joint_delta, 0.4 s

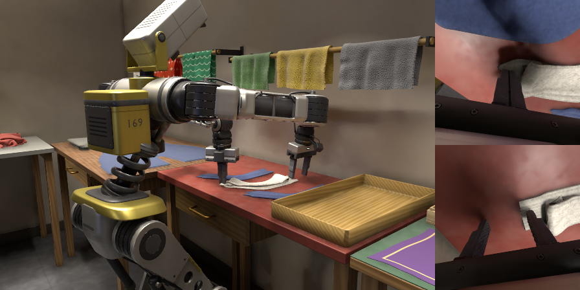R joints 82 38 -95 72 -85 72 -46, 545 -212 784, 3 17 -98, -98 20 0, 60. L joints 78 8 -97 106 -104 85 -58, 314 -41 777, 0 0 -100, 38 -93 0, 1. Torso joints 325. Base. Camera -580 -852 1130, 72 67 -18, 68 -73 -2

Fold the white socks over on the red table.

L522489525497529521508499 B500500500
